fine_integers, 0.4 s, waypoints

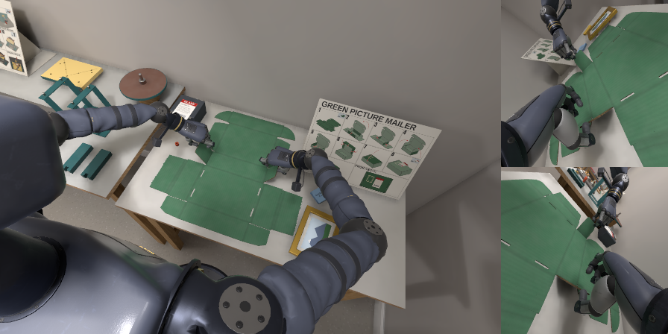R 589 -180 69, 19 12 -97, 10 99 14, 21, tips 15 22 105, 17 72 107, 6 44 74, -10 40 66, -21 39 59. L 592 114 69, 19 -12 -97, -8 99 -14, 21, tips 16 -22 104, 17 -73 108, 6 -44 74, -10 -40 66, -21 -39 60. Base. Camera 81 -221 885, 51 13 -85, 32 -95 4
58855,-18004,6922,1600,29430,1894,2062,1545,2230,10461,1673,7231,10731,631,4354,7396,-967,4004,6609,-2114,3913,5926,59181,11357,6859,-1403,29457,-1904,2075,1628,-2237,10449,1656,-7262,10752,613,-4360,7408,-972,-3986,6607,-2149,-3890,5961,0,0,0

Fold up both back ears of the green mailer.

58937,-14689,6796,1583,29477,1971,1837,1805,2392,10632,1636,7231,10726,627,4361,7469,-968,4062,6618,-2084,3913,5953,59052,7913,6628,-1287,29546,-1938,1927,1810,-2384,10626,1643,-7274,10756,612,-4375,7384,-977,-4000,6579,-2138,-3891,5968,6,0,-1
